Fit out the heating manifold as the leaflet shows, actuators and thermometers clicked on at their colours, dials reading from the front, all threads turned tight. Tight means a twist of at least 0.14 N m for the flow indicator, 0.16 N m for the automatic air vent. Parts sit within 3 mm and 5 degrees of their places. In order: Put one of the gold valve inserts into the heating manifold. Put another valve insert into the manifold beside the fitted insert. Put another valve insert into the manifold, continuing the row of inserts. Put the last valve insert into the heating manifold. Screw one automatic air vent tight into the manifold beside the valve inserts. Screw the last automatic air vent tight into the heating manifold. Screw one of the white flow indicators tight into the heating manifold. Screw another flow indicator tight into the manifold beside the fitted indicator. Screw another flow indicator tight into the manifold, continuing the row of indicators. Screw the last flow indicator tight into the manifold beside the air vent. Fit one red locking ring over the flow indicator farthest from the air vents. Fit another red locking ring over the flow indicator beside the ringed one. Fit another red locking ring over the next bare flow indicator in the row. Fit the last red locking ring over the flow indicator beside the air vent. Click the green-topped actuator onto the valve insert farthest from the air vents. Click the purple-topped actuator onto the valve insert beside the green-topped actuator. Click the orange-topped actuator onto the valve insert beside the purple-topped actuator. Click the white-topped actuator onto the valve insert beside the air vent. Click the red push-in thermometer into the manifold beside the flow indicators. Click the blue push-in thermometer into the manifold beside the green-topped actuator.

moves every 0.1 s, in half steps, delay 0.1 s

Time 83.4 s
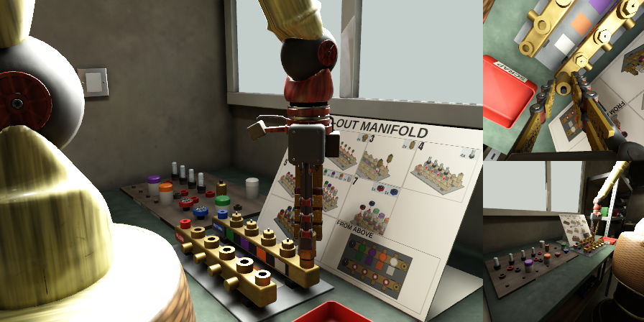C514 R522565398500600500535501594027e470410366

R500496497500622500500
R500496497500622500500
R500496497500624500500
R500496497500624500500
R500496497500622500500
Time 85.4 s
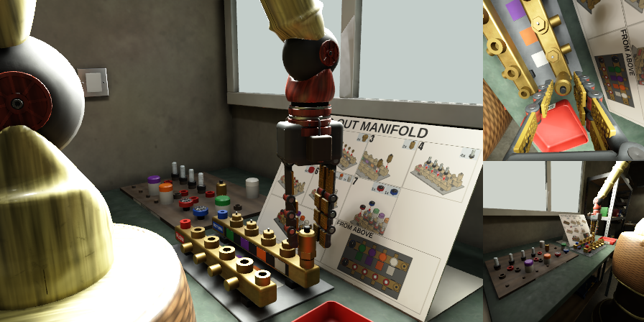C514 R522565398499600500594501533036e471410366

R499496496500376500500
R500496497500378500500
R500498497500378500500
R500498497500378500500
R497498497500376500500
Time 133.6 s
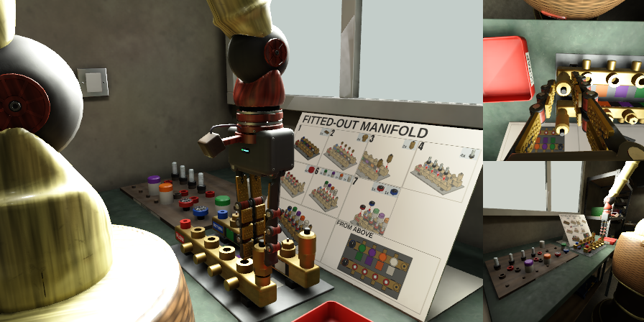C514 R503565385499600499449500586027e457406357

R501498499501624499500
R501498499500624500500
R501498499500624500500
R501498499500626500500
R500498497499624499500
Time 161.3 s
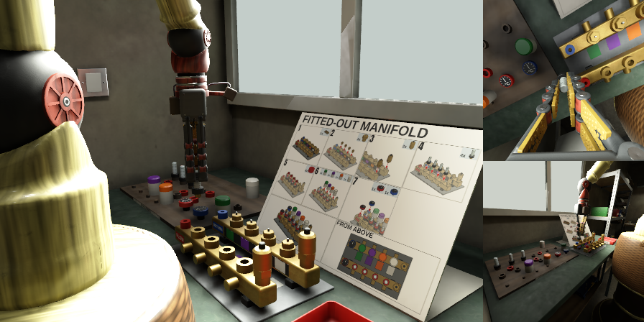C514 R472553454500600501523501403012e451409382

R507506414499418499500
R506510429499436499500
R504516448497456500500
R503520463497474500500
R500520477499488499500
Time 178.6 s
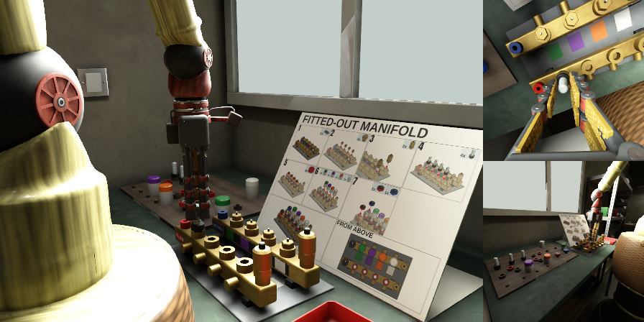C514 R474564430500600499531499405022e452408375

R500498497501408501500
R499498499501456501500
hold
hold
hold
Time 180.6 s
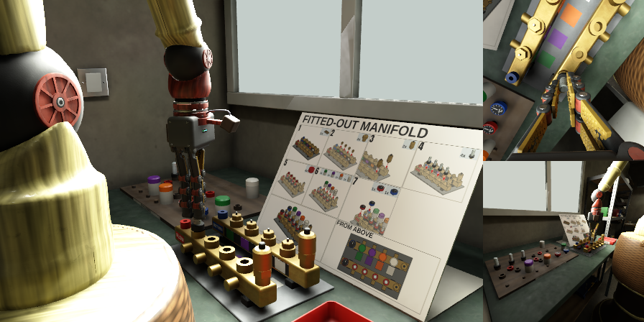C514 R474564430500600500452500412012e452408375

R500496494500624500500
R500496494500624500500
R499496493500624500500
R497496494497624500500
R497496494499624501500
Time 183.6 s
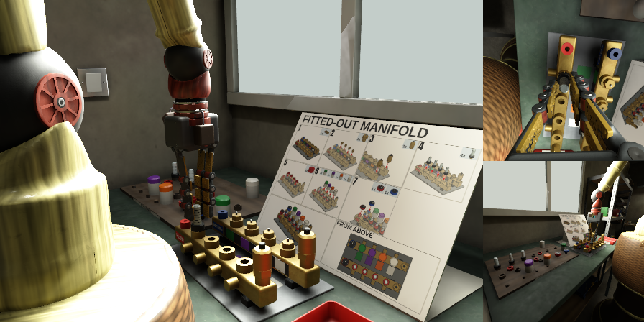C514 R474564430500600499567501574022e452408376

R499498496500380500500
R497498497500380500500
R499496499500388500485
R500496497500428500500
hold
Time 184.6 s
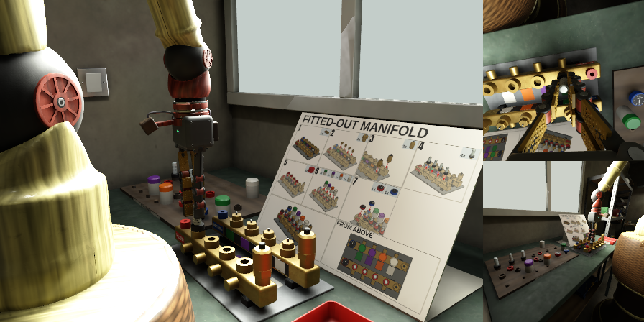C514 R474564430500600499456501590013e452408376

hold
hold
hold
hold
R499496496500508500500
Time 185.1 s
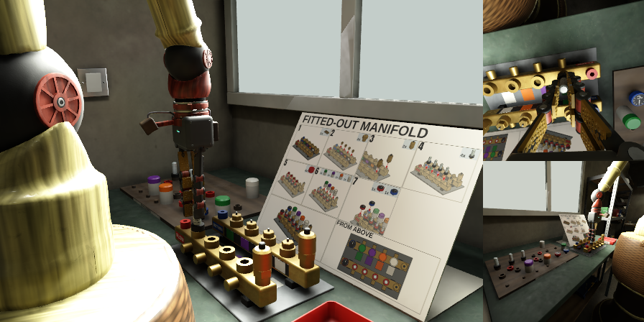C514 R474564430500600499456501590012e452408376

R499496496500550500500
R499496496500594500500
R499496496500618500500
R499496496500624500500
R500496497500626500500
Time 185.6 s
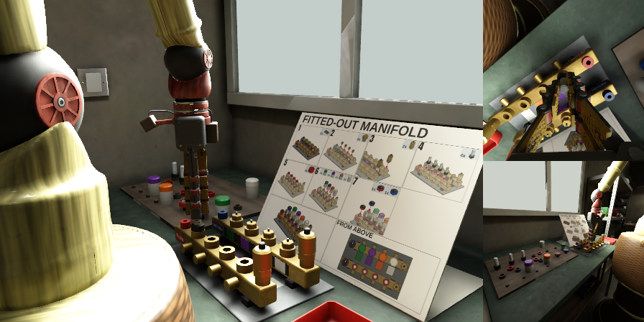C514 R474564430500600499510501599012e452408376

R500496497500624500500
R500496497499624499500
R500496497499622499500
R499496496500608500500
R499496496500586500500
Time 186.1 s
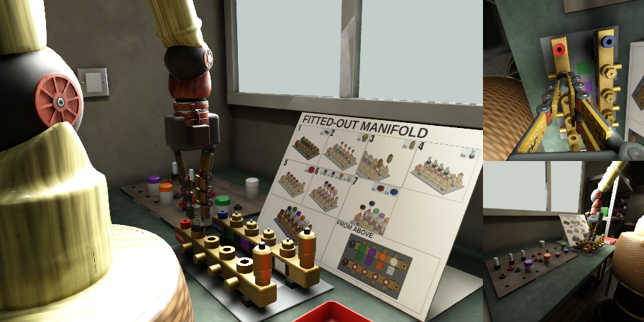C514 R474564430500600499594501535012e452408376

R500496494500562500500
R499496496499544499500
R500496494499524499500
R500496494500510500500
hold
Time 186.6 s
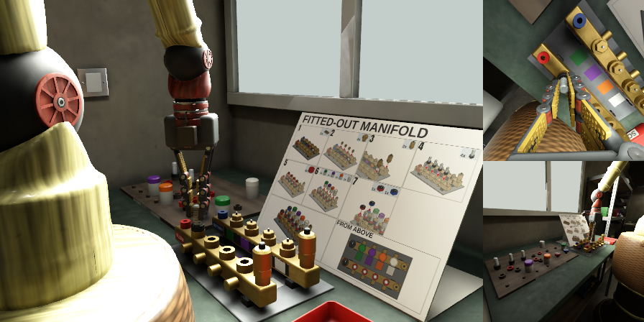C514 R474564430500600499599500486012e452408376

hold
R500496494500502500510
Re497510500
hold
hold
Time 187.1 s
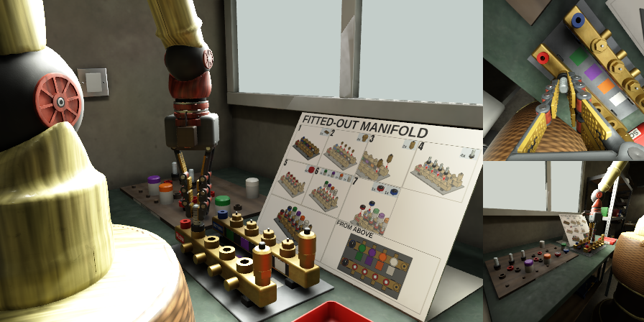C514 R474564430499600500599501484016e452408375

R499498499
hold
hold
hold
hold
R499482496
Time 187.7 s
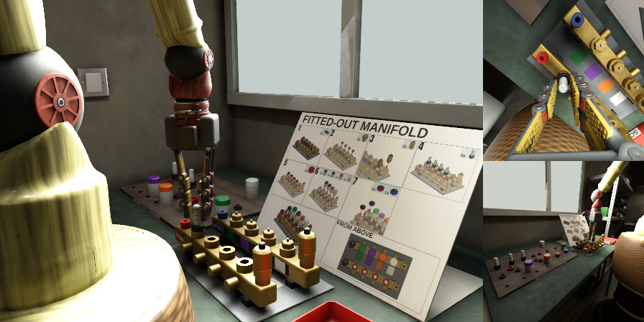C514 R474564430499600500599501484022e452409375

R499466499500498500505
R497446511500496500500
R494436525500490500500
R492442551500470500500
R487458575500446500500
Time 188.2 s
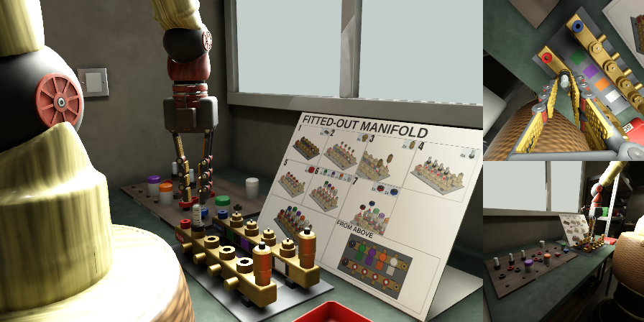C514 R474555432499600500599501487023e449406370

R485474600500426500500
R482486617500414500500
R479496623500408500500
R479502623501406501500
R480506622501406501500
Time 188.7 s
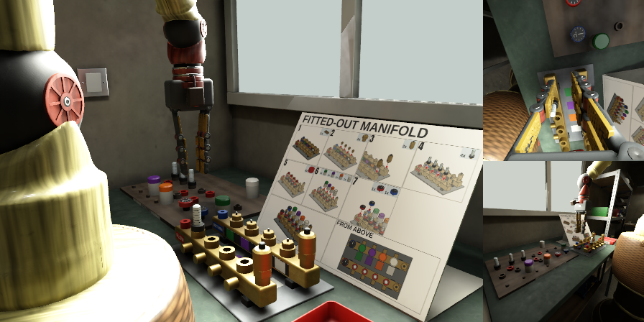C514 R470549460500600498586501551027e450409385

R482508623501406501500
R480510624504406501500
R480510624504408501500
R480508624503408500500
R480508624503406500500
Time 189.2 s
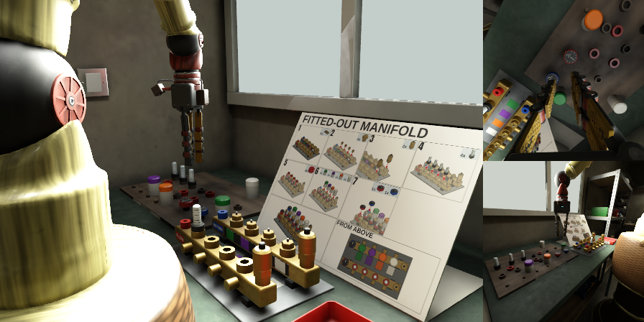C514 R465552493500600498517502598027e451421410

R480512624503406503500
R482514623503406503500
R483516619503410500500
R483520610503416500500
R485522592504430501500
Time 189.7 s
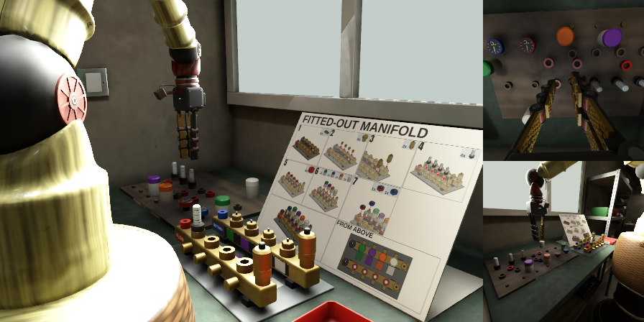C514 R460556526500600498437502578027e450440433

R489524571504444501500
R493524550503464500500
R494526534503480500500
R496522518503492500500
R499514507
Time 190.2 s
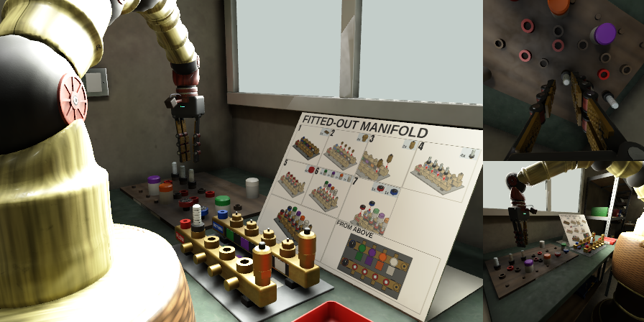C514 R458563545500600498410501543027e449458446

R500504500503500500500
hold
hold
hold
R497506497
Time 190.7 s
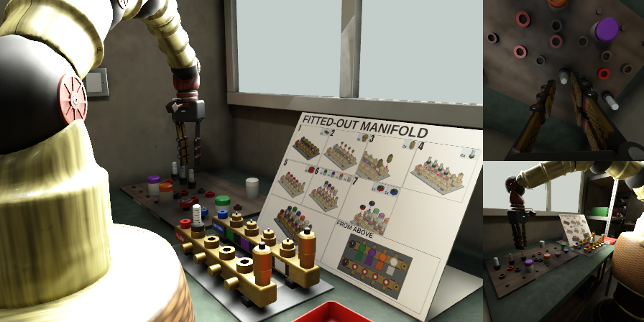C514 R458566546500600499409500542027e449460447

R497514497
R497522497
R499524496
R499526496
R499520496
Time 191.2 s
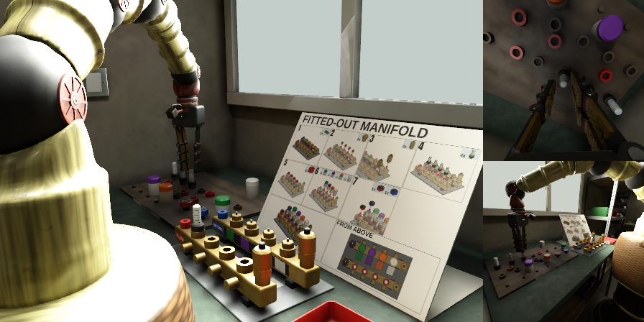C514 R457571546500600499409500542027e449462448

R499512496
R499506496
hold
hold
R500496497501500499480
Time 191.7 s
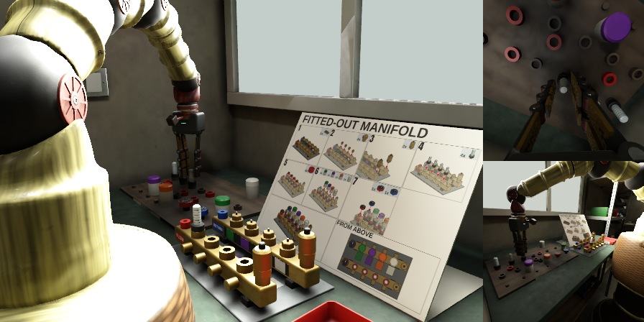C514 R457575546500600499409500542027e449464449

hold
hold
hold
hold
hold
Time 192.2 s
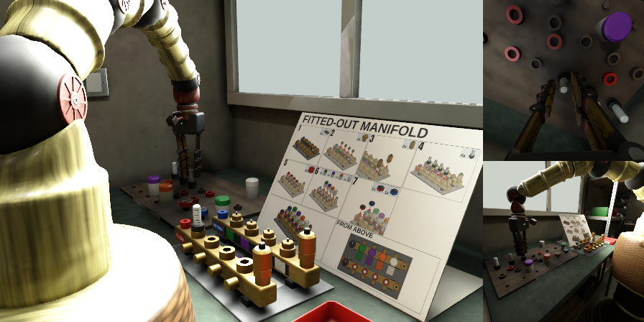C514 R457575546500600500409501542025e449464448

hold
hold
hold
hold
hold
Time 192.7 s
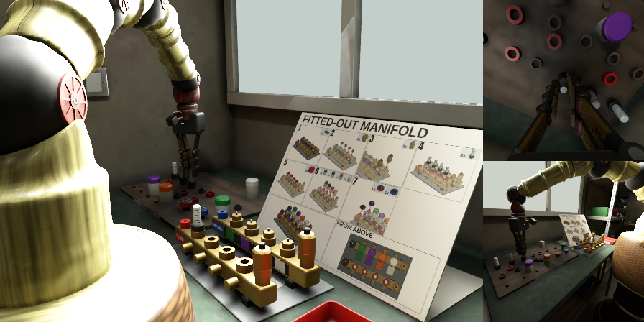C514 R457575546500600500409501542012e449464448

hold
hold
hold
R499480496
R500464492500498500500
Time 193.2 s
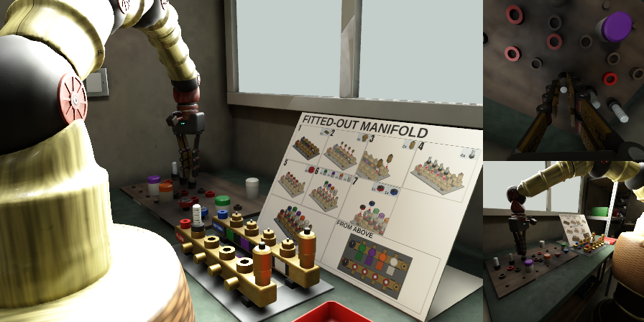C514 R457575546500600499409501542012e449464448

R504442473500488500500
R508434446500474500500
R514430418500454500500
R518438391497434500500
R521450377497422500500
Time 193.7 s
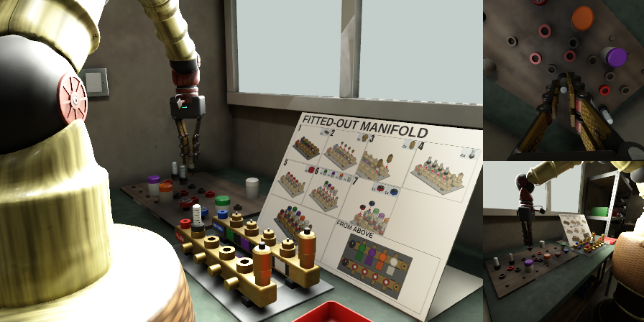C514 R460561533500600501402500518012e449448439

R524460371497418500500
R525468370497418500500
R525472370497416500500
R524474368497414500500
R522474367499414499500
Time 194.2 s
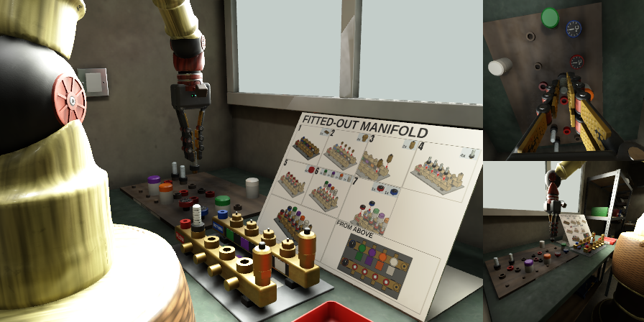C514 R466552504500600501412500453012e452425415

R522474367499416499500
R525474367496416499500
R527474368496414499500
R527474368497414500500
R524474368499416499500
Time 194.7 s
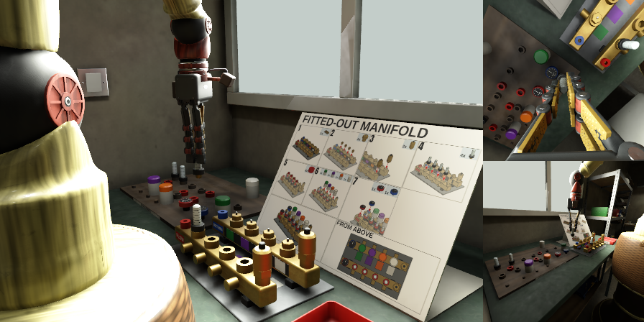C514 R473546466499600501477501403012e452410389

R522476367499416499500
R524482366496414499500
R525490370496414499500
R522506381497422497500
R520522395499434499500
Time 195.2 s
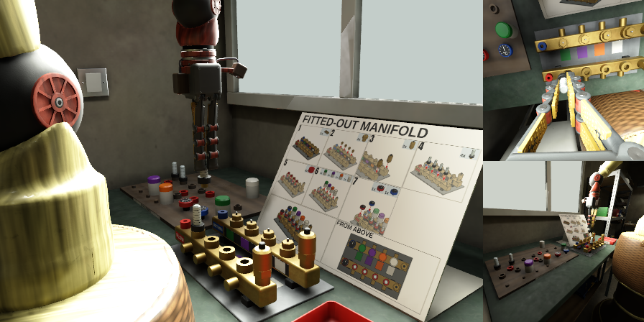C514 R479542432499600501551501414012e447403363

R514542426497456500500
R510560456497480500500
R506564480
R500556492499498499500
R499536496
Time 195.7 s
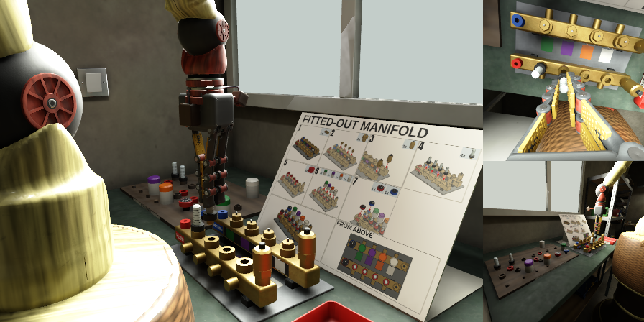C514 R482556419499600499572500431012e449405361

R497520494
R499506496
hold
hold
R499498499
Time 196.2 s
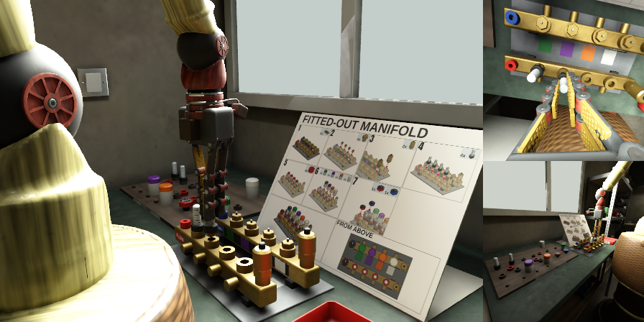C514 R482560418499600499572500431012e451406365

hold
R499500499
R499504499
R499508499
R499510499
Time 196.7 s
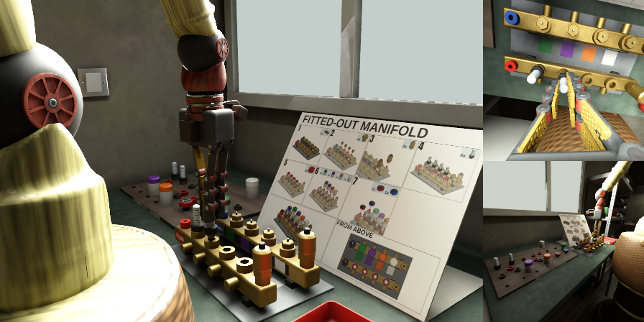C514 R482561419499600499572500431012e451407366

R500510497
R500508497
R499504496
hold
hold
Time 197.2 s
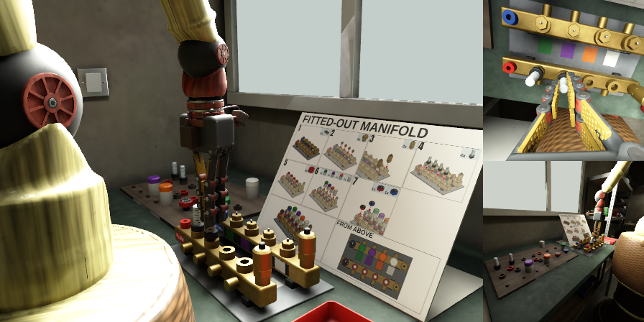C514 R482563419499600499572500431012e453408368

R499502496500550500500
R499502496500600500500
R499502496500622500500
R497502497500622500500
R497502497500624500500
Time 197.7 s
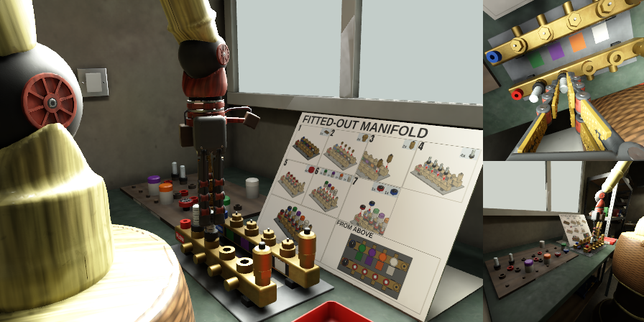C514 R482563419499600500513500401012e453408368

R497502497500624500500
R497502497500624500500
R497502497500624500500
R497502497500624500500
R497502497500624500500
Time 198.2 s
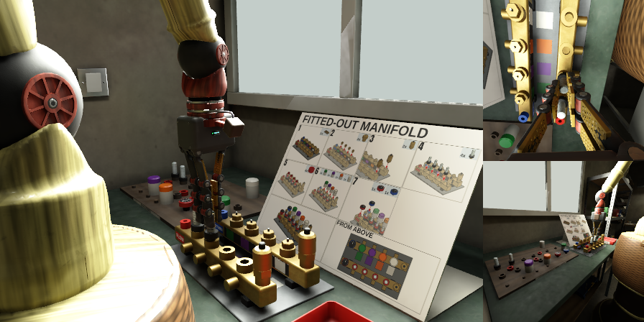C514 R482563419500600500417500445012e453407368

R499502499500624500500
R499502499500624500500
R499500499500624500500
R499500499500624500500
R499500499500624500500
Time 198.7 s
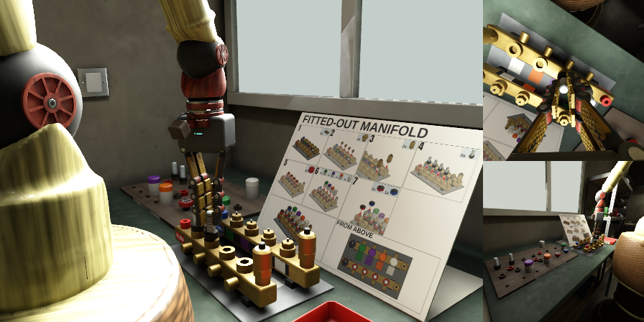C514 R482563418500600500414500551012e453407368

R499500499500624500500
R499500499500624500500
R499500499500624500500
R499500499500624500500
R499500499500624500500
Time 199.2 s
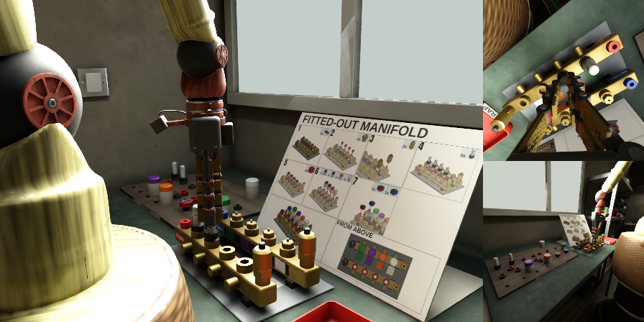C514 R482563419500600499508501600012e453407368

R499500499500624500500
R499500499500626500500
R500500497500626500500
R500500497500624500500
R500500497500624500500
